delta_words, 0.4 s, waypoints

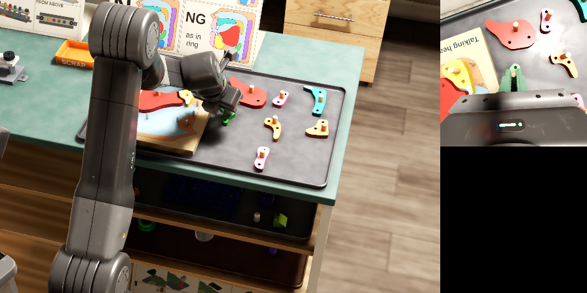R 40 1132 1326, 26 86 45, 87 -1 -49, 11. Base. Camera 1168, 2 69 72, 100 -2 0

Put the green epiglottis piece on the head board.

R left 2 up 20 away 1 cw 1 close 11 B500500500
